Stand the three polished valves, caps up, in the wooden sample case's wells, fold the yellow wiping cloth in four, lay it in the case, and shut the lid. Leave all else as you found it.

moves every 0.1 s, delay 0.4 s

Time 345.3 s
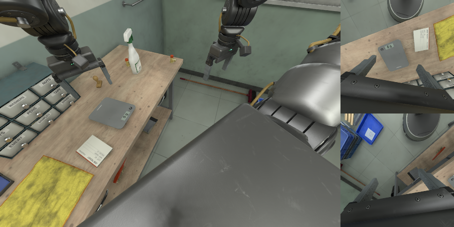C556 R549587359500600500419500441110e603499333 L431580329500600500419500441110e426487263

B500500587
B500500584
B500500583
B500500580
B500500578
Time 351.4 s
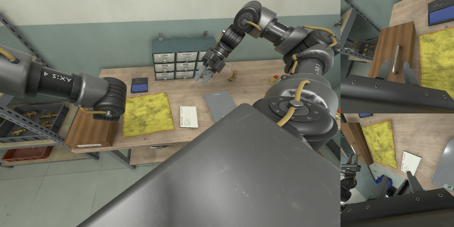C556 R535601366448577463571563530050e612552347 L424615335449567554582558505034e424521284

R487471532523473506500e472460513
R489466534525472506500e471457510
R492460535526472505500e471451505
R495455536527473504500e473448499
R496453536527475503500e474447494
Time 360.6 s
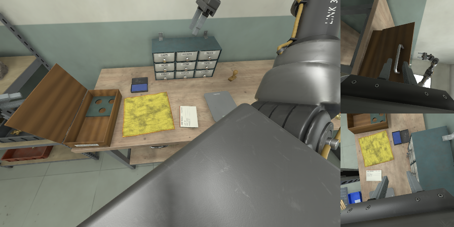C556 R525562402458591494485500599050e583507351 L353594330574527562533406502029e361558239

B486500541
R499499499500499500500 L499499498 B484499548
B482499554
L499500499 B479499560
B478499564
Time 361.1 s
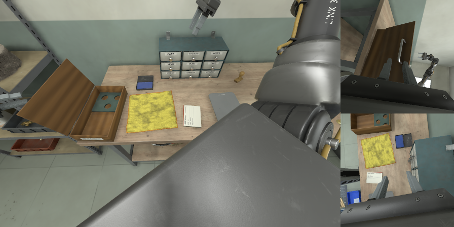C556 R525562402458591494485500599050e582506352 L353594329574527562533406502029e361558236

R500499498 B476498570
B475498575
R499500500 B473498578
L500500499 B472498581
R500500500 B471498585
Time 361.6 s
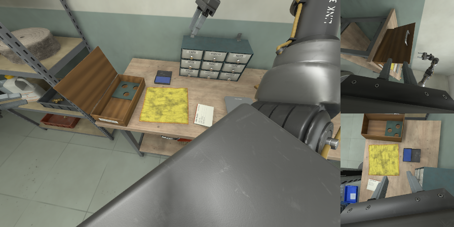C556 R524562402459591493484500599050e580506352 L353594329574527562533406502029e361558234

B470497588
B469497589
B469497589
B470497587
B470497586
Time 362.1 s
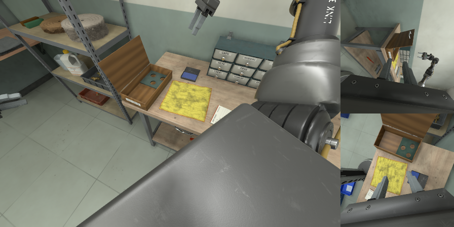C556 R524562403459591493484500599050e579506352 L353594329574527562533406502029e361558232

B470497586
B471498583
B472498582
B473498580
B474498577
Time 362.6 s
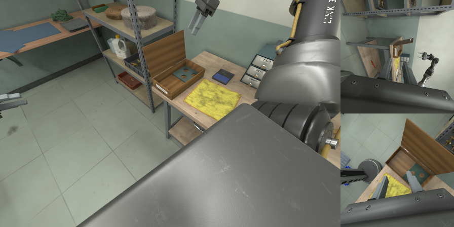C556 R524562403459591493484500599050e580506352 L353594329574527562533406502029e361558233

B475498571
R501500500 B477498566
B480498560
R502500500 B482498555
L501500502 B483499549
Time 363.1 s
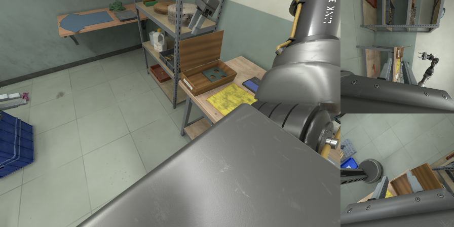C556 R524562403459591493484500599050e580506352 L353594329574527562533406502029e361558234

R501500501 B486499541
B488499535
R502500501 L501499501 B491499528
B493499521
R501500500 L501500501 B496499512
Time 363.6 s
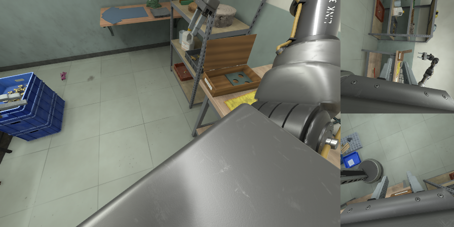C556 R524561402459591493484500599050e582506352 L353594329574527562533406502029e361558236

L501500502
B497499500
R501501501 L501500501 B492499496
B484499492
R502498497 B478499485
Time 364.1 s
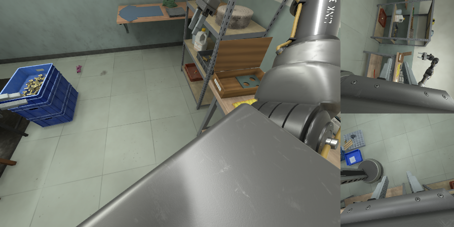C556 R525561403459591494484500599050e583506352 L353593329574527562533406502029e361558239

B472500479
R503498497500501501500 L503498499 B466500473
R503500500 L503499502500501500500 B460501470
B455501467
B450502464
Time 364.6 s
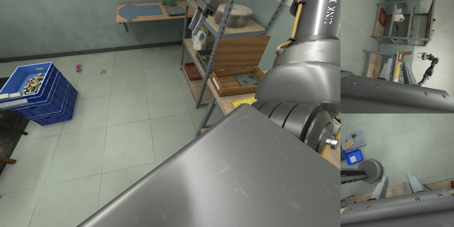C556 R525562402459591493484500599050e585506349 L353594329574527562533406502029e363558238

B446502463
B441503460
R501499498 B437503459
B433504458
B430504458
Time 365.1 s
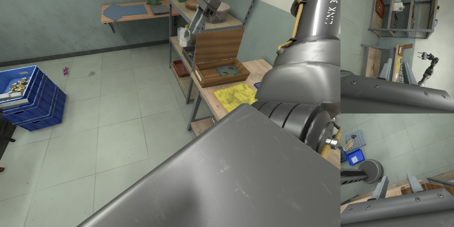C556 R525562402458591493484500599050e587507347 L353594330574527561533406502029e364559239

B427504457
B425504457
B423504456
B422504456
B422504457
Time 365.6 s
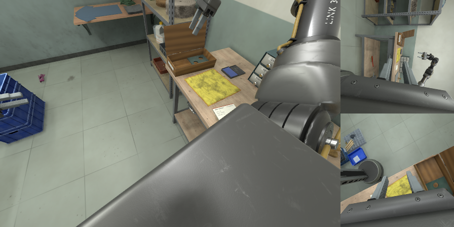C556 R525562402458590493485500599050e588507346 L353594330574527561533406502029e364559239

B422504457
R499500500 B421504457
B422504458
B424504459
B426504460
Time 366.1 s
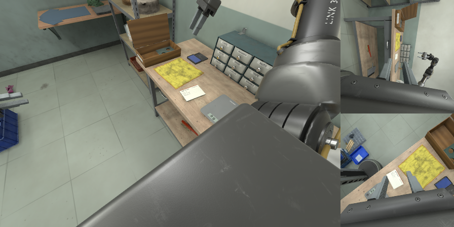C556 R525562402458590493485500599050e588507347 L353593330574527561533406502029e364559239

B428503462
B432503464
B434503465
B439503466
B443503470
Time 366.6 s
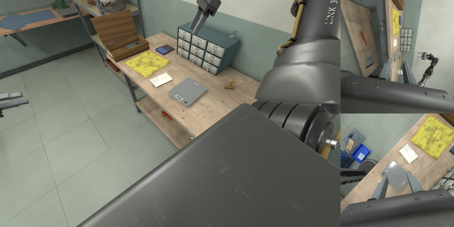C556 R525561403458590494485500599050e587507348 L353593330574527561533406502029e363559239

B447502472
B452502475
B457502479
R498500500 B463501481
R497501501 L498501500 B468501486
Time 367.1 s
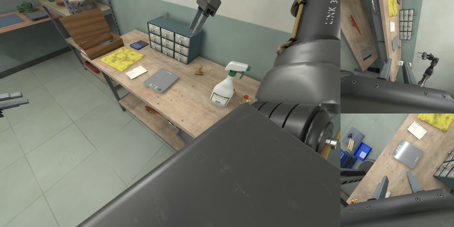C556 R525561403458590494485500599050e586507349 L353593330574527562533406502029e363559240

B475501489
B481501492
B487501496
B493501498
R499500501
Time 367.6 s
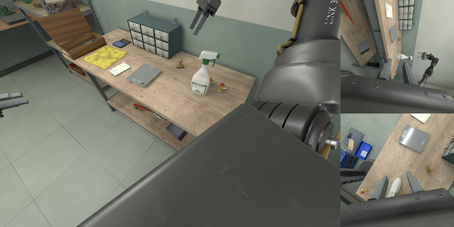C556 R525561403458590494485500599050e584507350 L353593330574527562533406502029e362559240

hold
hold
hold
hold
hold
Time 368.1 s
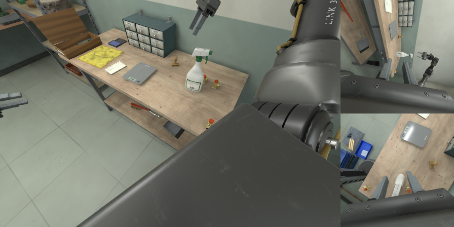C556 R525561403458590494484500599050e583507352 L353593330574527562533406502029e361559240

hold
hold
R500501502 B500500500
R505503509501502501500
R511507518501505503500
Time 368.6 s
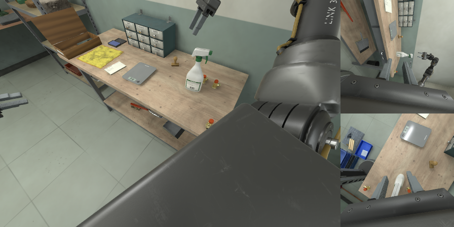C556 R525562403458590494485500599050e583507351 L353593330574527561533406502029e361559240

R520515532502509505500
R527523542502512506500
R535533545503513505500
R539540540502512504500
R541549529502509501500
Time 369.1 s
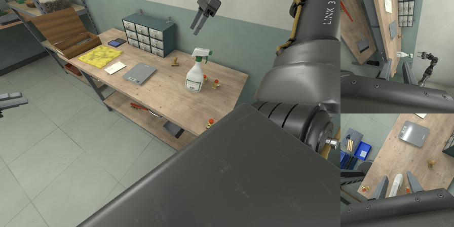C556 R527563407456590496489499599050e584510353 L353593330574527561533406502029e362559240

R540554518501506499500e513538508
R536559505500501497500
R531563495498497496500
R523565483498492495500
R516564475497489495500
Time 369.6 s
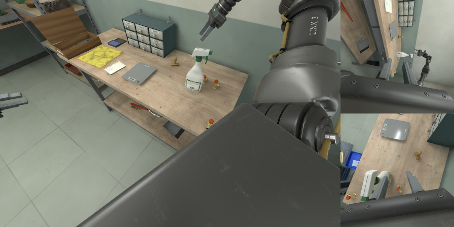C556 R544581425451587507506496600050e589524356 L353593330574527561533406502029e361559240

R510560474498490496500
R505555481498492497500
R502544490
R500532496
R500517499
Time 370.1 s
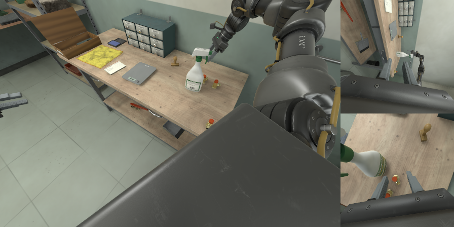C556 R556612419456590499497499600050e595538357 L353593330574527561533406502029e361559240

hold
hold
hold
hold
hold
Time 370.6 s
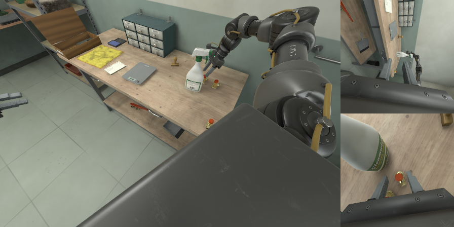C556 R557629416458591496491500600050e596544357 L353593330574527561533406502029e362559240

hold
hold
R500499500
R500499501
hold
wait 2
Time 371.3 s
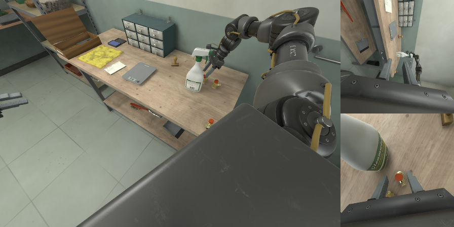C556 R557628416458591496492500600050e596544358 L353593330574527561533406502029e361559240

R500508500
R500517500
R500525500500499501500
R500527501500499501492
R500525500
R500519500
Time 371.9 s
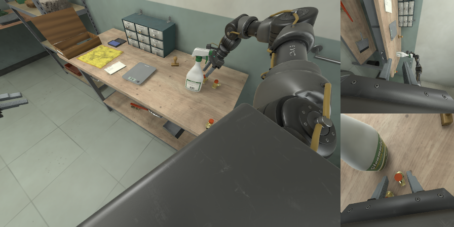C556 R557630416458591496492500600050e595546358 L353593330574527561533406502029e361559240

R500510499
hold
hold
R500500500500500500460
R500500500500500500460
